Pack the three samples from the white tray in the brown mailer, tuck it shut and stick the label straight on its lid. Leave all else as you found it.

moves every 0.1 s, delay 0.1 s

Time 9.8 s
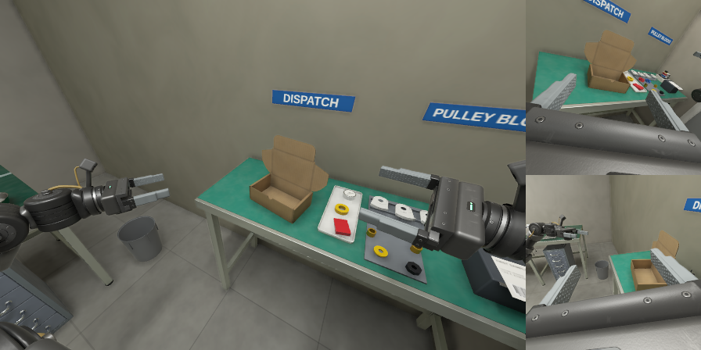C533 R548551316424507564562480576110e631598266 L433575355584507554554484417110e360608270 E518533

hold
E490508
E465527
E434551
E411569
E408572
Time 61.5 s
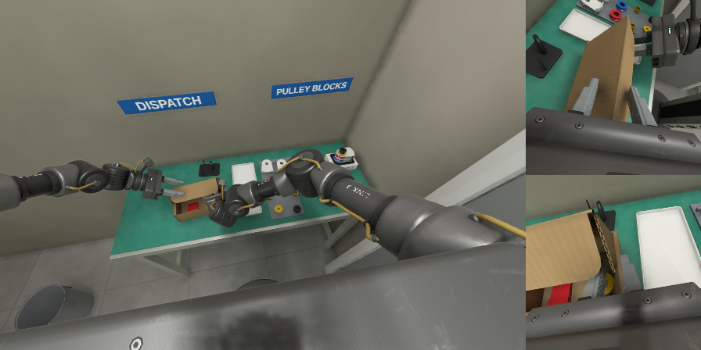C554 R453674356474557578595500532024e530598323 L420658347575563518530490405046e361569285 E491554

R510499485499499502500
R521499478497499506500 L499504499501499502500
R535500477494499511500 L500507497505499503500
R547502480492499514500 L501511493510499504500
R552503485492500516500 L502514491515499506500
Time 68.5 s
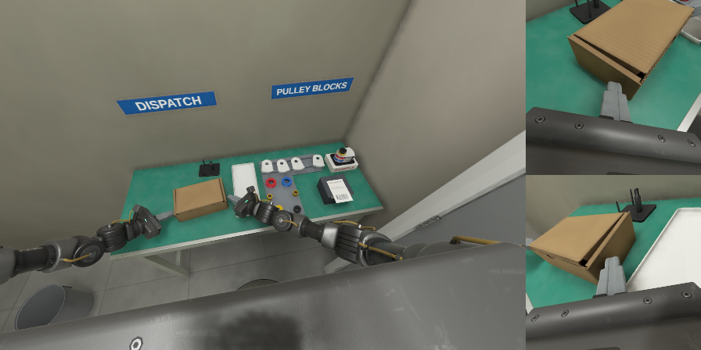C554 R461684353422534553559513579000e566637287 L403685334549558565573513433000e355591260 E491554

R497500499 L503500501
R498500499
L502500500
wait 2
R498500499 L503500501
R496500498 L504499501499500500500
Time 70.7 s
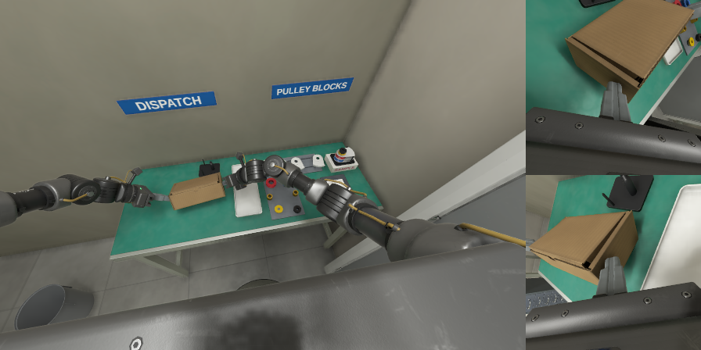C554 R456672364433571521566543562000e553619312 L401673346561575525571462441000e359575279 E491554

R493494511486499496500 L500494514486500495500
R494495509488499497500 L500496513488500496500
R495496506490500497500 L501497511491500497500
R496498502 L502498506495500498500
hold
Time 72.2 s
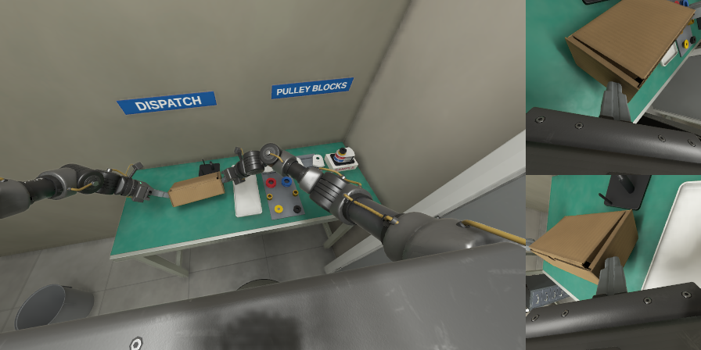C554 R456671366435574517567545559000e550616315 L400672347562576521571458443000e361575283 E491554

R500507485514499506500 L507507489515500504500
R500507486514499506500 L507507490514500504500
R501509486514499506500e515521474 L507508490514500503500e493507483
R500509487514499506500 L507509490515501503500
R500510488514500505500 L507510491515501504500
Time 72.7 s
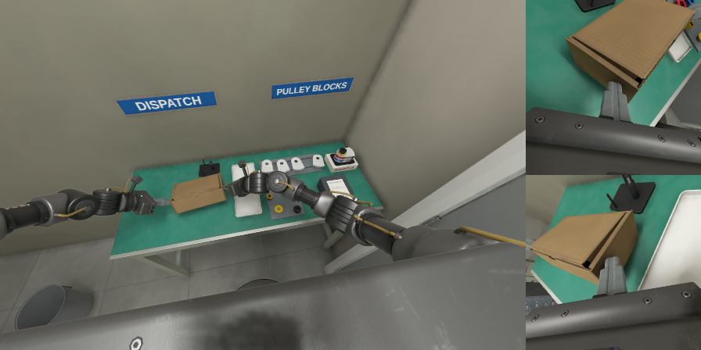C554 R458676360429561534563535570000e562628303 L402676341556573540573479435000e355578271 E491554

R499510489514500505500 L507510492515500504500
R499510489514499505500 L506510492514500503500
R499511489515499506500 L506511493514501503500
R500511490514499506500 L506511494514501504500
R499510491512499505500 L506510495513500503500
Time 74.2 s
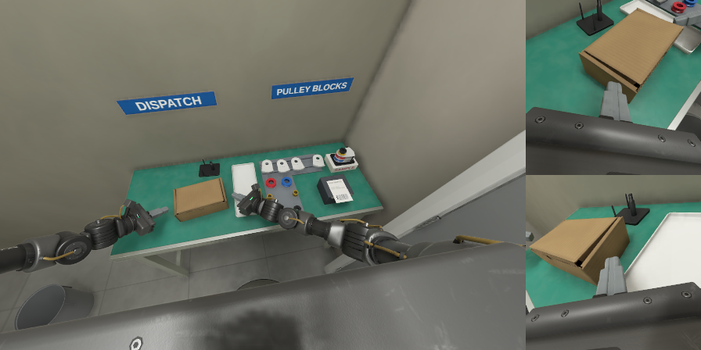C554 R466682355422534553559513579000e572636289 L401676334548558566574513434000e350582256 E491554

L547489523491495496500e513498533
L543501519493496497500
L535511514496498498500
L522521507
L512524504
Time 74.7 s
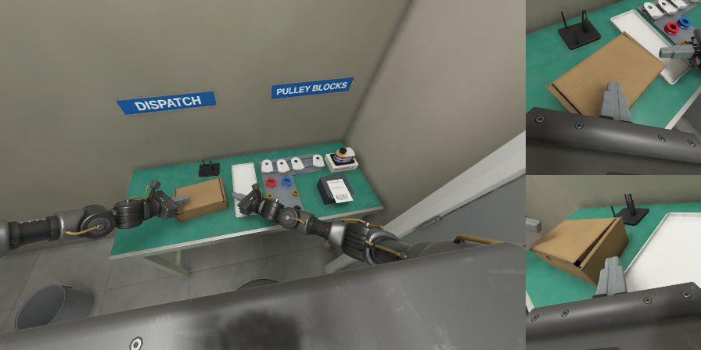C554 R466682355422534553559513579000e572636288 L423670344547564561579500439000e356583270 E491554

L505520501
L502514500
L500509499
hold
hold
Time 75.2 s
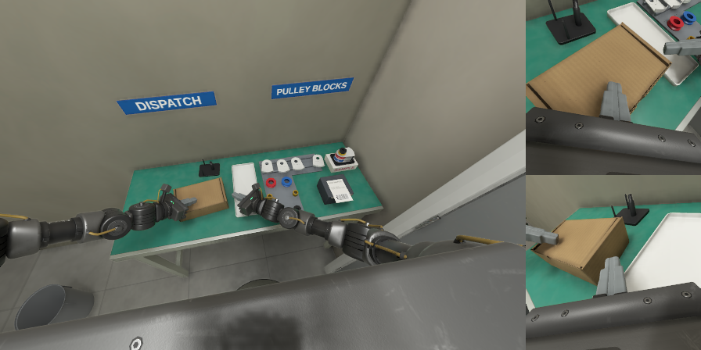C554 R466682355422534553559513579000e572636289 L427678346547563561579500439000e361589273 E491554

hold
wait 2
R510493502498504501522 L499501499
R521487503496510502500 L499497499
R534485502494516504500 L498490500
R542487498492522506500 L498483500
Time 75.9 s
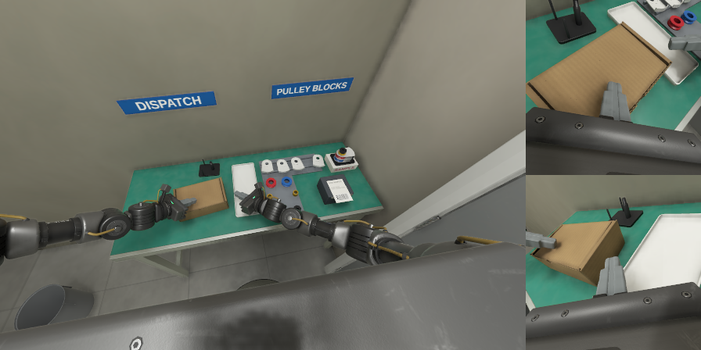C554 R469680355424534555562515577000e575637286 L427678345547564561579500439000e360589273 E491554

R548490496492525508500 L497481500
R549493495492525508500e512511456 L495484499
R551495495493526508500e508509456 L492488500
R553496495493526509500 L488492500
R554496494494526510500 L483493501
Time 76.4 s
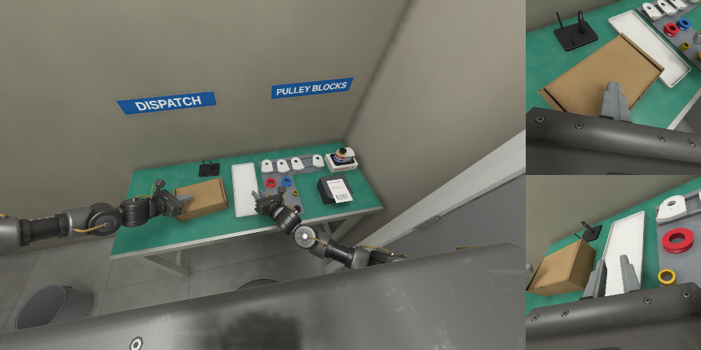C554 R492675354446536576584532544022e584641267 L425670345547564561579500439000e357583271 E491554

R556496493495526510500 L479493501
R556497492496526510500 L476495500
R557497491497526511500 L475498500e494491494
R558497491497526511500 L477499501
R557497491498526511500 L482499501
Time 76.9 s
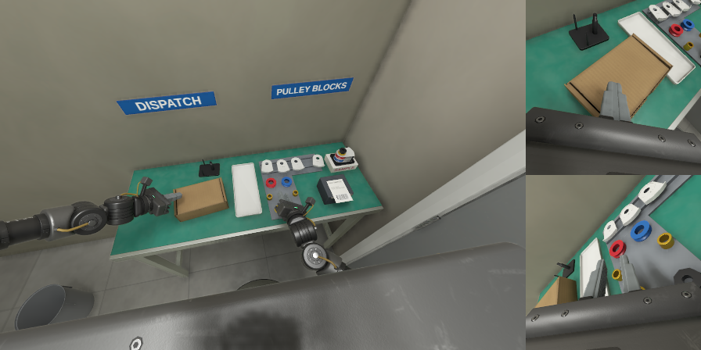C554 R524673350481538591585552496022e587643249 L413667346547564561579500439000e353579267 E491554

R557498491498526511500 L487500500
R557499490499526511500 L491499500
R556499490499527511500 L495499500
R555499490499527511500
R556498489500527511500
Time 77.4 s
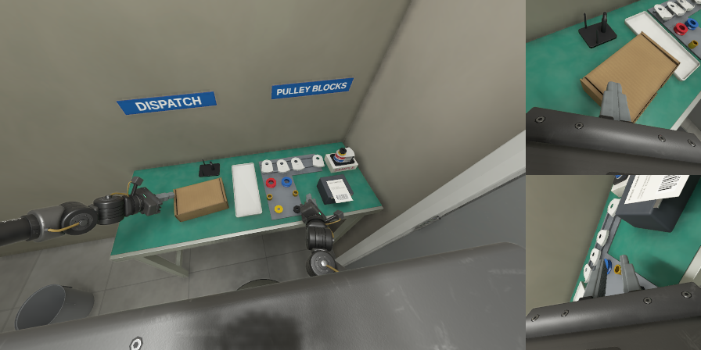C554 R553671345515541590562567459022e585643237 L407667346547564561579500439000e352577265 E491554

R555499489501526510500
R554499489500526510500
R551499489500525510500
R541499491500520508500e486503500
R529500493500515506500e482503498
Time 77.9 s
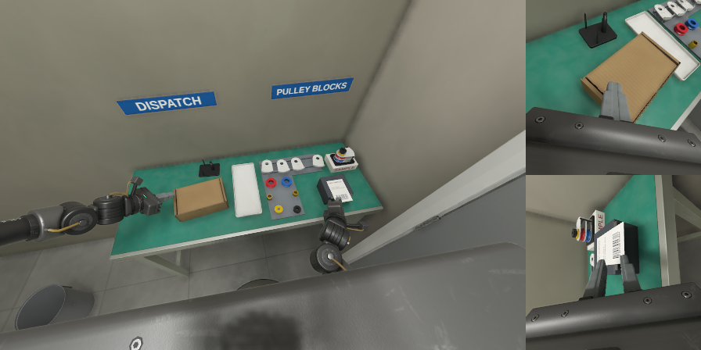C554 R581671339545547576524575439022e579643233 L407667346547564561579500439000e352577265 E491554

R516500496500508503500e486502498
Re493501500
hold
hold
R499507507
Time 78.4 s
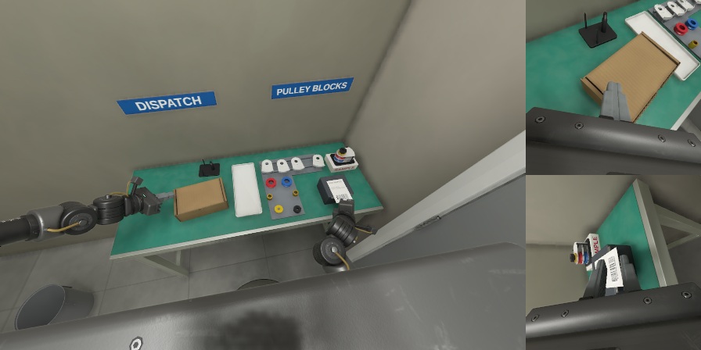C554 R589670337552550569511576437022e575644232 L407666346547564561579500439000e352577265 E491554

R498515514
R497517519
R496515520500501500500
R496509517
R497502512500500500500
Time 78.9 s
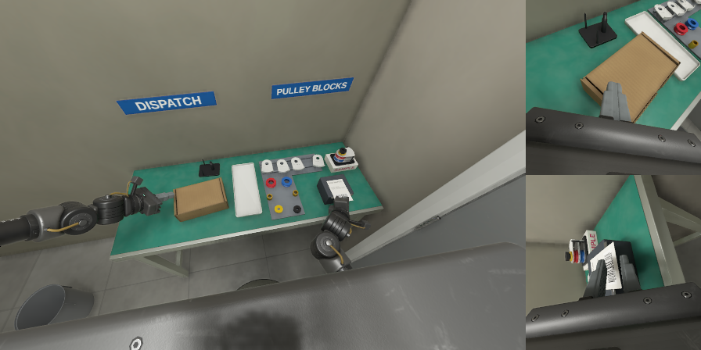C554 R588676344553549569511576437022e573645238 L407666346547564561579500439000e351577265 E491554

R499494507
R500489504
R500491504
R500496503
hold
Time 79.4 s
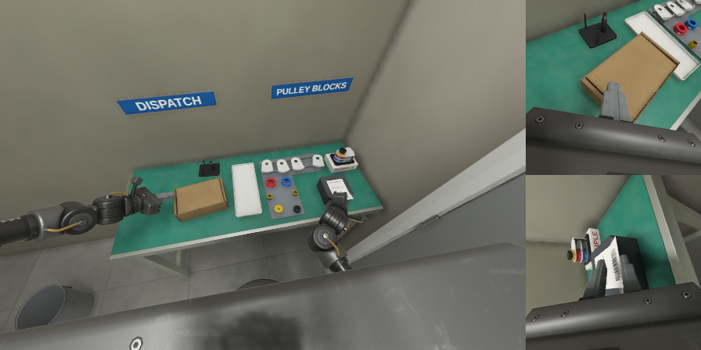C554 R587674348553550569511576436022e572645243 L407666346547564561579500439000e352577265 E491554

hold
hold
hold
R500500500500500500478
hold
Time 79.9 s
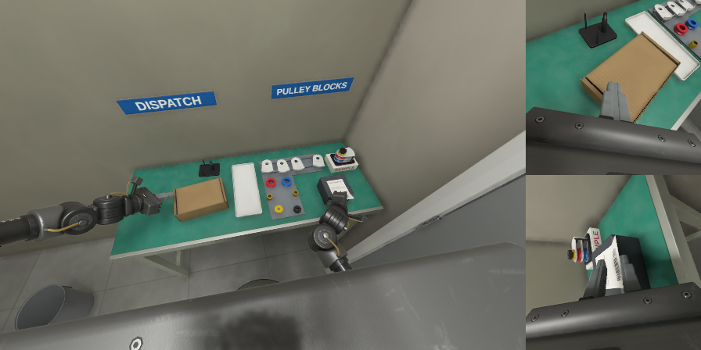C554 R587674348553550569511576437022e572645242 L407666346547564561579500439000e352577265 E491554

R500500500
hold
hold
hold
R500499499
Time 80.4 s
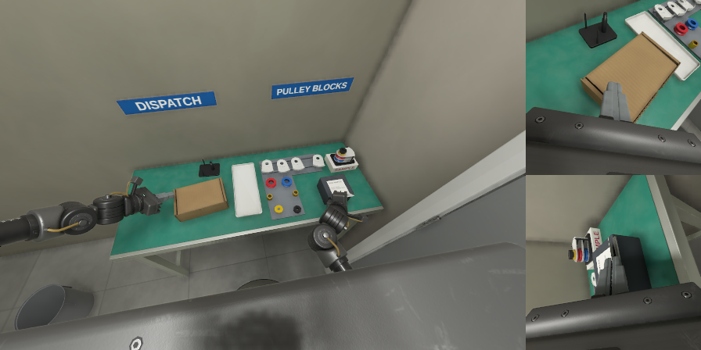C554 R587674348553549569511577437000e572645242 L407666346547564561579500439000e352577265 E491554

R500490499
R500477499
R501462495e482501498 L500500499500499500500
R500452491500498500500e470501494
R494453489500490502500e482500486
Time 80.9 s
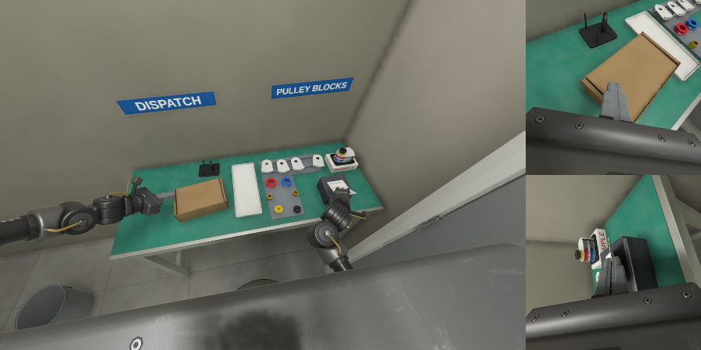C554 R587668348553550569511576436000e569646242 L407666346547564561579500439000e351577265 E491554

R487457491499480503500e510498482
R479464495499474504500 L500499500
R472470498500473505500
R461476500500472506500
R452479501500472506500
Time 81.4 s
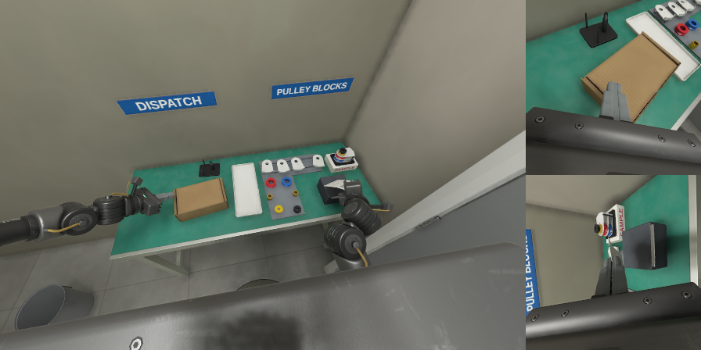C554 R579644344524553581527577442000e576644236 L407667346546564561580500440000e352577265 E491554

R445484501499476505500e571478523
R441488501500479504500e542484530
R437491502501481503500e519493532
R438495503501483502500
R439497503500485502500
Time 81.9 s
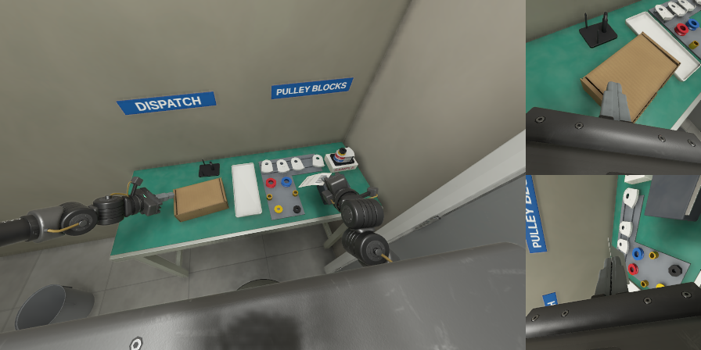C554 R551636345486553584542580457000e603637246 L407667346546564561580500440000e351577265 E491554

R439499503500485502500
R439501504501485501500
R440502504501485501500
R440504503500485500500e503487554
R440506503500484499500e500484556
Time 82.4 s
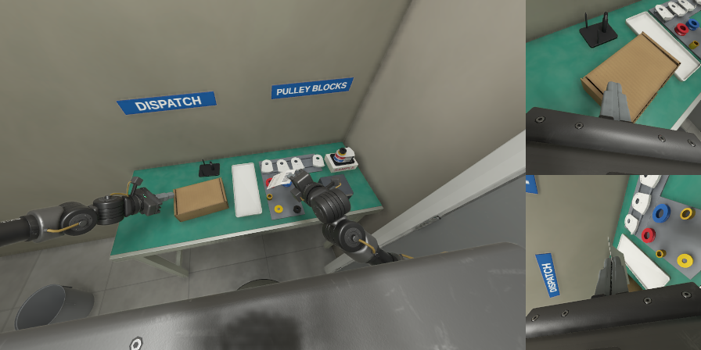C554 R524636347466551579550581469000e598638264 L407666346546564561580500440000e351577265 E491554

R440508503500484499500e490487549
R441509503501485499500e481492540
R441511502501485499500e473495533
R442512502501486499500
R442514503501486499500
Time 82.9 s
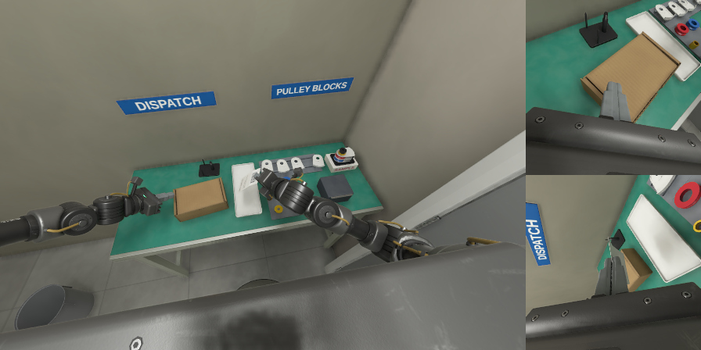C554 R491639349446551567558580486000e590633286 L407666346546564561580500440000e351577264 E491554

R443515503502487499500
R444516503502487499500
R444517502502488498500
R445517502502489498500
R445518502502489499500
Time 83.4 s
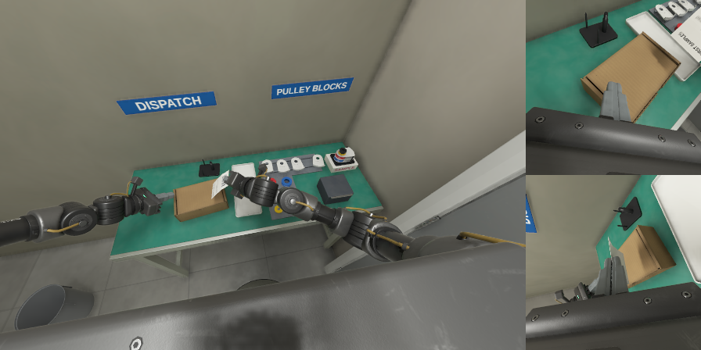C554 R464646351434550556561579501000e571632296 L407667346546564561580500440000e352577265 E491554

R445519502503489499500
R448518503503490499500
R458515502502491499500
R470510501501494499500
R484506500
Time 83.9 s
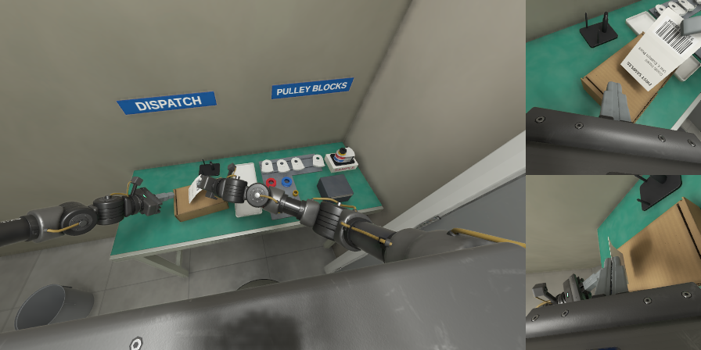C554 R435655352425549545561577518000e550627301 L407667346546564561580500440000e352577265 E491554

R495502500500499500500
hold
hold
hold
R501509501
